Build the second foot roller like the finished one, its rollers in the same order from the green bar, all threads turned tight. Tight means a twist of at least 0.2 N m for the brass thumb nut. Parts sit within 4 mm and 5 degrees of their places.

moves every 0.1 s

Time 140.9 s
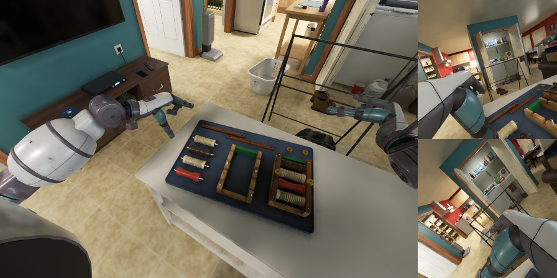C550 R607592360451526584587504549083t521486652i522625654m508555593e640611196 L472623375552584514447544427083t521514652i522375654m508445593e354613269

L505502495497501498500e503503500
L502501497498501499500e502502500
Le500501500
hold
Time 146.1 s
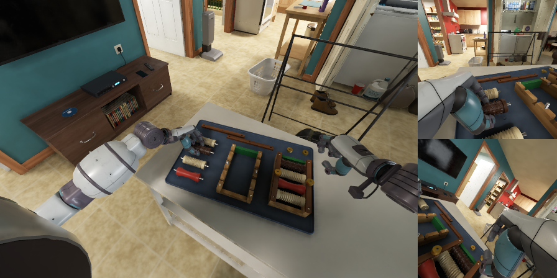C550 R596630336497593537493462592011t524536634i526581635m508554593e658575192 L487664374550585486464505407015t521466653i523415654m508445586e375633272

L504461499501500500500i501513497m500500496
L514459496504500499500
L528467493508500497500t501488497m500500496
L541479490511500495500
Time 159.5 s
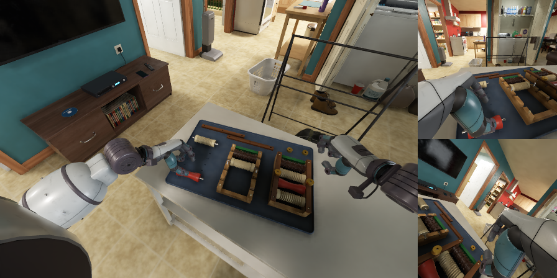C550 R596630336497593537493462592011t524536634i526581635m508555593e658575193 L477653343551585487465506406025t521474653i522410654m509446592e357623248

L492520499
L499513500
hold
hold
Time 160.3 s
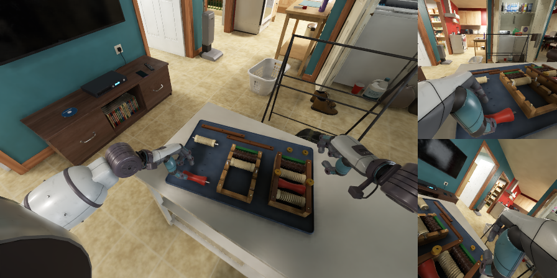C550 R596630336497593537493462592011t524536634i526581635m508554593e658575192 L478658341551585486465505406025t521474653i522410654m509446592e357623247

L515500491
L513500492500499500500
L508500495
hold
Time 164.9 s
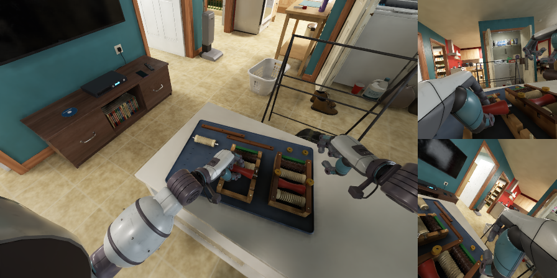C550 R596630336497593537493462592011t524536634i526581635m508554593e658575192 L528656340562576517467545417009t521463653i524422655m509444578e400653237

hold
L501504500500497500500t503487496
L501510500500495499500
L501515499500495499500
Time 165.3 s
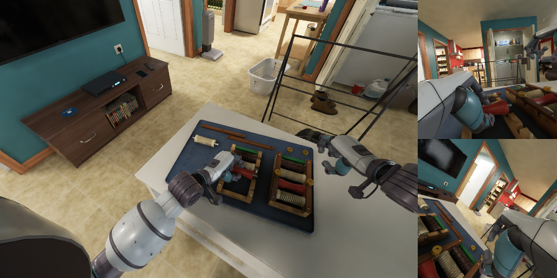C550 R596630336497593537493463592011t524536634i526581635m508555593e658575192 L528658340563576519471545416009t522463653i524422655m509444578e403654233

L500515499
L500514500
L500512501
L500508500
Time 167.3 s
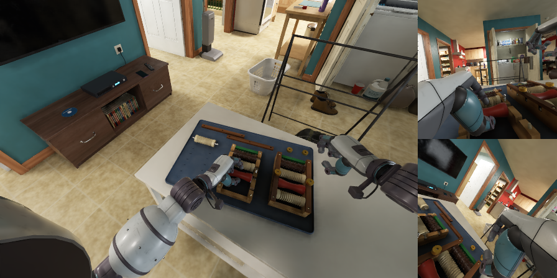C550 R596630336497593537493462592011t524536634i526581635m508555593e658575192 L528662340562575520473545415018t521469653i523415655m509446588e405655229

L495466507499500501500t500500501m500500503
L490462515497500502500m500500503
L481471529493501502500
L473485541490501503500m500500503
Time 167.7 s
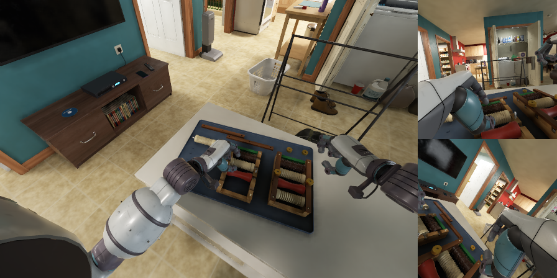C550 R596630336497593538493462592011t524536634i526581635m508555593e658575193 L522649348560578515471539412018t521469654i523415655m509446591e402654241

L467495548489502504500
L466497548489502504500
L467498548489501504500
L467499547489501504500
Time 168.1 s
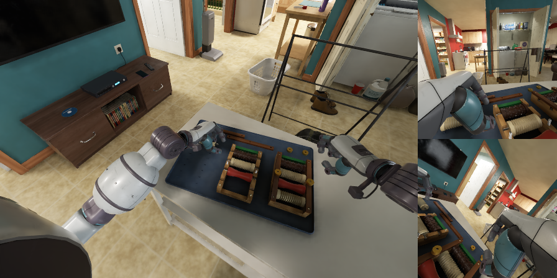C550 R596630336497593537493462592011t524536634i526581635m508555593e658575192 L509649367556583501468523408018t521469654i523415655m509446592e391645265

L467499547490502504500
L468500547490501504500
L472508541491501504500
L478517532493501503500
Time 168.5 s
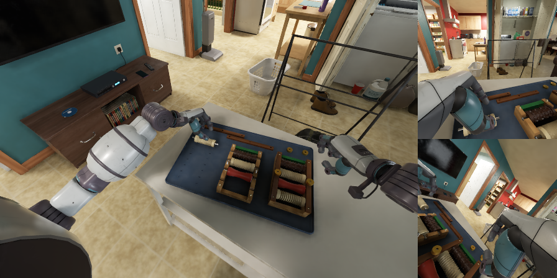C550 R596630336497593537493462592011t524536634i526581635m508555593e658575192 L496651385551585488465508407018t521469654i523415655m509446592e385635283

L487521519496500502500
L495519507
L499512501
hold
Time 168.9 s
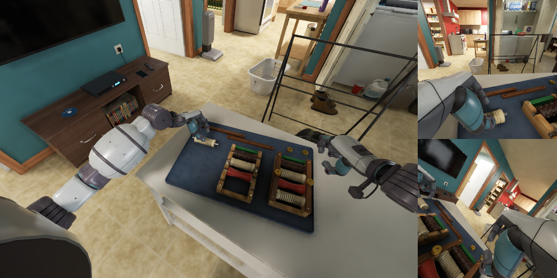C550 R596630336497593537493462592011t524536634i526581635m508554593e658575193 L494657388550585486465505407018t521469654i523415655m509446592e385634285

hold
L501500499500500500500
hold
hold
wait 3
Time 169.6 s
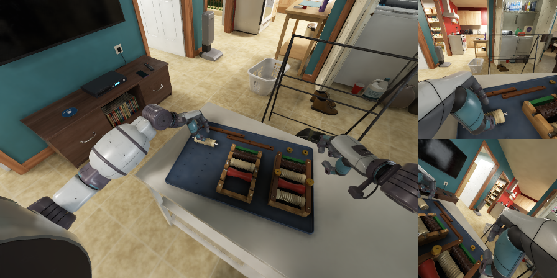C550 R596630336497593537493462592011t524536634i526581635m508555593e658575193 L494657388550585486465505407018t521469654i523415655m509446592e385634285

L499508501t500503500i499497500
L498516502t500505500i499495500
L498521501
L498520501
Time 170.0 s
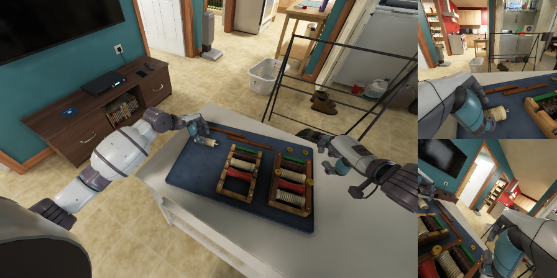C550 R596630336497593537493462592011t524536634i526581635m508554593e658575192 L493662389550585486465505407024t521473654i522411655m509446592e385635284

L499518501
L500515500
L500508500
hold
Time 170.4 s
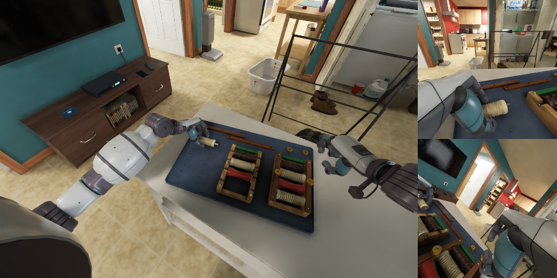C550 R596630336497593537493462592011t524536634i526581635m508555593e658575192 L493669389550585486465505407025t521474654i522410655m509446592e386636282

hold
L500500500
Lt500495500i500503500
Lt501492500i501506500
hold
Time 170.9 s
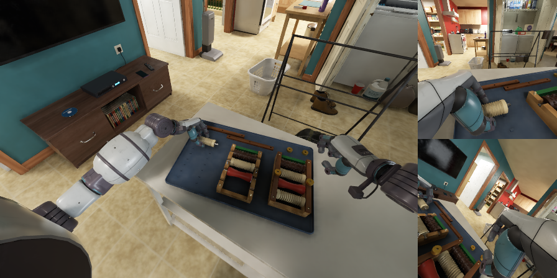C550 R596630336497593537493462592011t524536634i526581635m508555593e658575192 L493669389550585486465505407020t521470654i522413655m509446592e386636282

Lt500494500i501506500
Lt500499499i500501500
Lt500494498i500506499m500499499
Lt501488497i501511497m500500496
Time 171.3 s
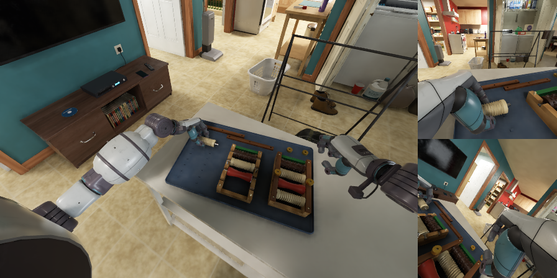C550 R596630336497593537493462592011t524536634i526581635m508555593e658575193 L493669389550585486465505407017t521468654i523415655m509446592e386636282

Lt501484496i502515496
L500498500m500500496
L500488500m500500496
L500475499m500500496
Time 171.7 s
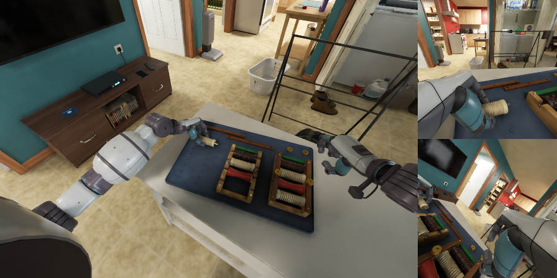C550 R596630336497593537493462592011t524536634i526581635m508555593e658575192 L493667389550585486465505407015t521467653i523417655m509446587e386636283

L502462497m500500496
L505457491
L512463477m500500496
L519475464
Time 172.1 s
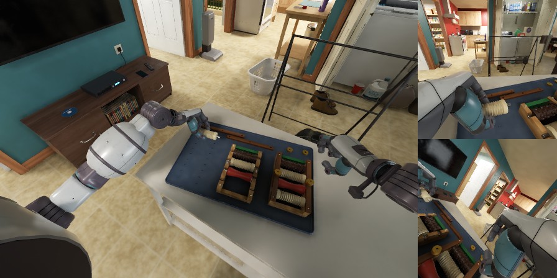C550 R596630336497593537493462592011t524536634i526581635m508555593e658575192 L495651384550585486465506406015t521467653i523417655m509446583e384633285

L524488454500501499500m500500496
L526495451
L527500449t502485497m500499498
L526501450501500500500
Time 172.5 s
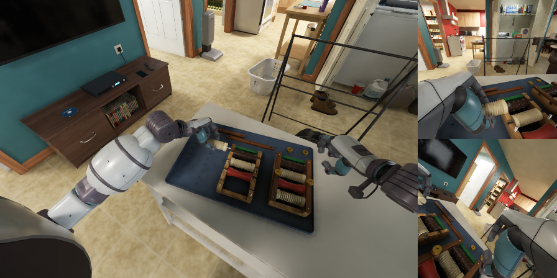C550 R596630336497593537493462592011t524536634i526581635m508554593e658575193 L506648365551585487465506407015t521467653i523417655m509446579e385638276

L526501450e514518471
L527500450
L527500450500501499500
L526502451
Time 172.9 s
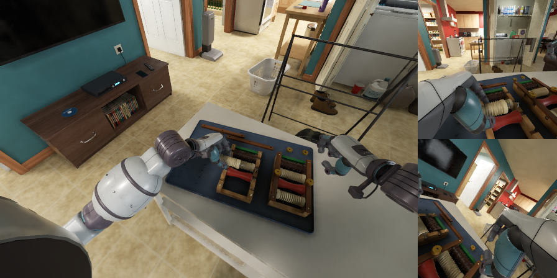C550 R596630336497593537493462592011t524536634i526581635m508555593e658575193 L517648344551585488465508407016t521467653i523417655m509445579e391646264

L522508457
L518513465501500500500
L511518479
L504518492
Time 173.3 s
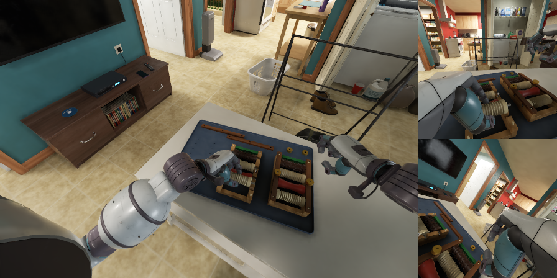C550 R596630336497593537493462592011t524536634i526581635m508555593e658575193 L524653329551585489465509407016t521467653i523417655m509445579e396650252

L500512500
L499505501
hold
hold
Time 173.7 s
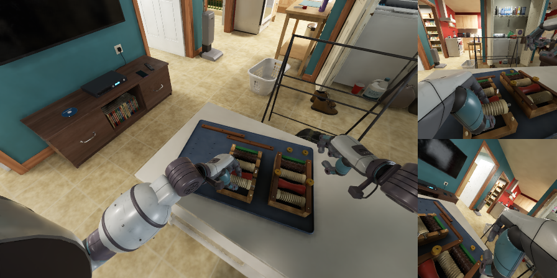C550 R596630336497593537493462592011t524536634i526581635m508555593e658575192 L524656329551585488465509407016t521467653i523417655m509445579e396650250

hold
hold
hold
L499500501
hold
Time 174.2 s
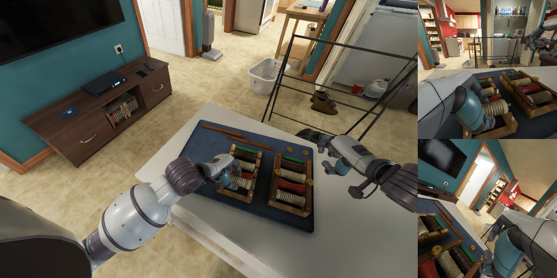C550 R596630336497593537493462592011t524536634i526581635m508555593e658575192 L524656329551585488465509407016t521467653i523417655m509445579e395650250

hold
hold
L501505500
L501511499499500499500
L501514499
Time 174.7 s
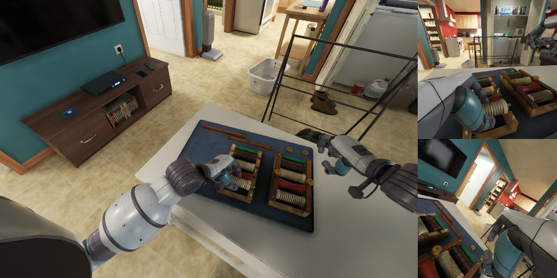C550 R596630336497593537493462592011t524536634i526581635m508555593e658575193 L524659329552585488465508407016t521467653i523417655m509445579e395650250

L500512499
L500511500
L500510500
L500506500500499500500
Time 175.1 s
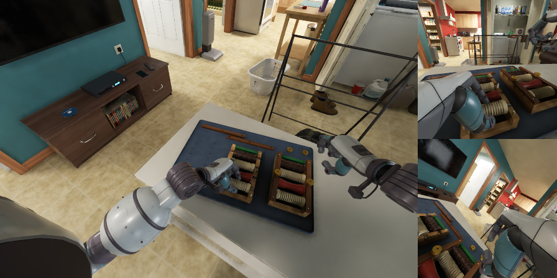C550 R596630336497593537493462592011t524536634i526581635m508555593e658575193 L524663329552585488464508407016t521467653i523417655m509445579e395650248

hold
hold
hold
R493503508498502500500 L500500500t501492499i501507499
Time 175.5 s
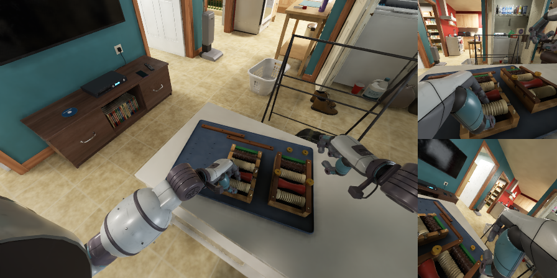C550 R596630336497593537493462592011t524536634i526581635m508554593e658575193 L524664329552585488465508407016t521467653i523417655m509445579e395650247

R484506517496504500500 Lt499500500i500501500
R474511528494506501500 Lt500501500i500499500
R468513536493508501500
R465514540492509500500e478535564 Lt501500500i500499500
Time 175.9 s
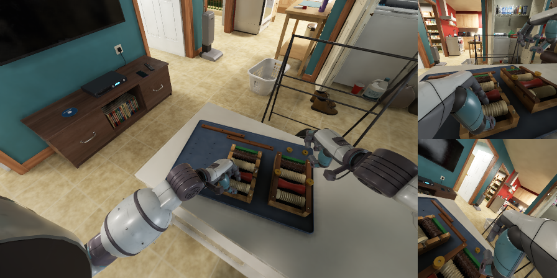C550 R587635346498595530501470595011t524536634i526581635m508555593e653586209 L524664329552585488465508407018t521469654i523415655m509445579e395651247

R464514541492509500500e474531566 L499498500t501501500
R463514540492509500500e470527565 L499490500t500505500i499495500m500500501
R463515540492509501500e466525564 L500479500t500506500m500501507
R464513540492509500500e463521562 L500467501t500504500m500500507
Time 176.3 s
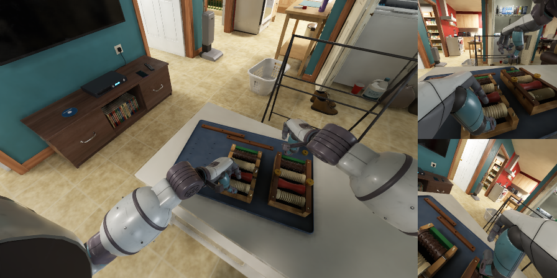C550 R572641362500598519513481597011t524536634i526581635m508555593e642598236 L524660329552585488465508407024t521473654i522411655m509445580e396651248

R464515540492509500500e460518560 L497462503501501500500m500500507
R463515540493509500500e458514558 L489463512504503502500m499500507
R464516540493509501500e456511554 L481470521506504504500m499500507
R467518537493509500500e456509548 L474479529508505505500m500501504
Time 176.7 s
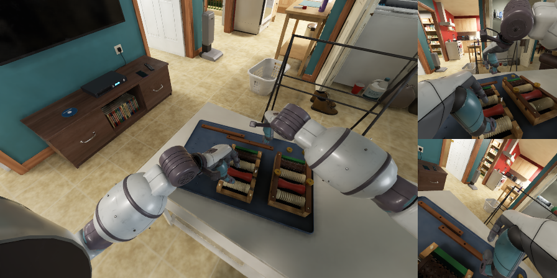C550 R558647378500600507526493596011t524536634i526581635m508555593e625604260 L520645333549587491462512408026t521474654i522410655m508446590e393648259

R471522533494508500500 L470485533510506505500m500500503
R480529521496505500500 L468489533511507506500
R490532511498502500500 L468489533511507506500
R498529503500501500500 L469489534511506506500
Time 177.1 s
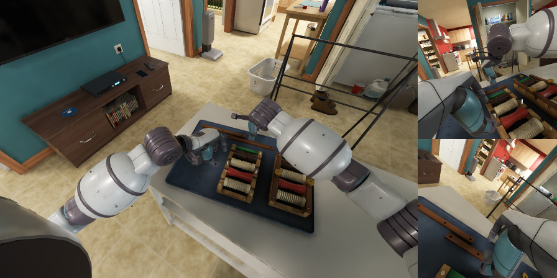C550 R549658388500600499534500594011t524536634i526581635m508555593e611608271 L507640348541591500453522415026t521474654i522410655m509446593e379637270

R500523500e496507497 L470489534511506506500
R500512500 L469489533511506506500
L468489534510506505500
R500501500 L468490534510506505500
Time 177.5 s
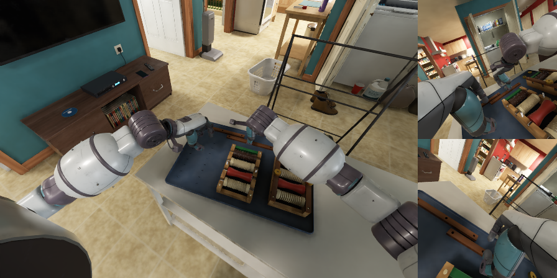C550 R549664388500600500534500594011t524536634i526581635m508555593e610610270 L494636363534593511443530423026t521474654i522410655m509446593e366623277

L469490534511506506500
L471491531510505506500
L474492527509505505500
L479494521507504504500
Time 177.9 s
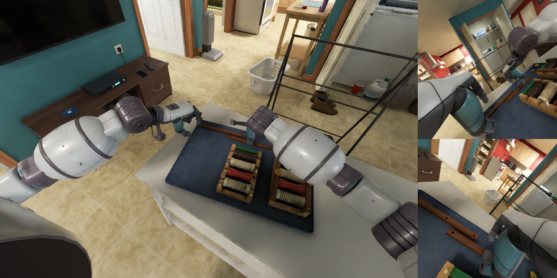C550 R549664388500600500534500594011t524536634i526581635m508555593e610610270 L481632376528593522435535433026t521474654i522410655m509446593e356609282

L485495515505502503500
L493498508503501501500
L498499503
hold
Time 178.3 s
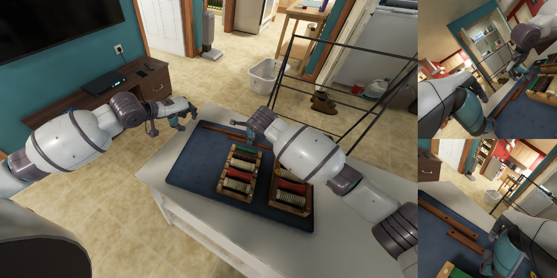C550 R549664388500600500534500594011t524536634i526581635m508555593e610610270 L477631381527593526432537437026t521474654i522410655m509446593e354605283

hold
R502508501500501500500
R505516501499502500500
R504521500
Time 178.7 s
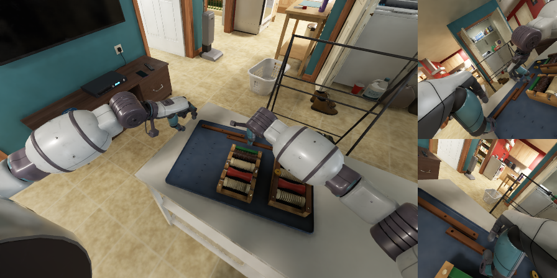C550 R550667388500600499535501594011t524536634i526581635m508555593e609611270 L477631381527593526432537437026t521474654i522410655m509446593e354605283

R501519500
R500517500
R500513500
R500507500
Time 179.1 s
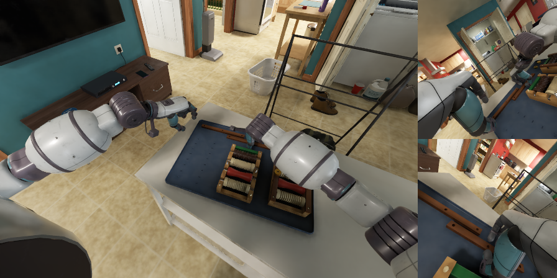C550 R550674388500600499536501593011t524536634i526581635m508555593e608614269 L477631381527593526432537437026t521474654i522410655m509446593e354605283

hold
hold
R500501500
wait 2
Rt500503500i500497501
Rt500504500i500496501
Ri500496501
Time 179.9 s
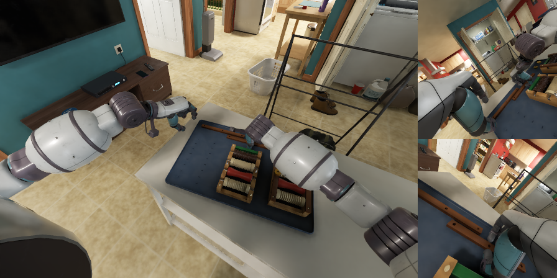C550 R550675388500600499536501593008t524538634i526578635m508555593e607614269 L477631381527593526432537437026t521474654i522410655m509446593e354605283

Rt500503500i501495500
Rt500502500i501495500
Rt500498500i500499500
Rt500500498i500499499m500500499
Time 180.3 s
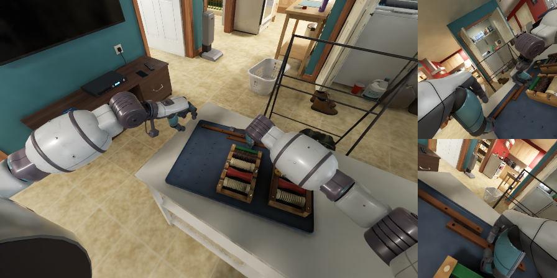C550 R550675388500600499536501593005t524539634i527575636m508555593e607614269 L477631381527593526432537437026t521474654i522410655m509446593e354605283

Rt500503497i500497498m500499496
Rt501505497i501496498
Rm500500496
R500497500t501505499i501495499m500500496
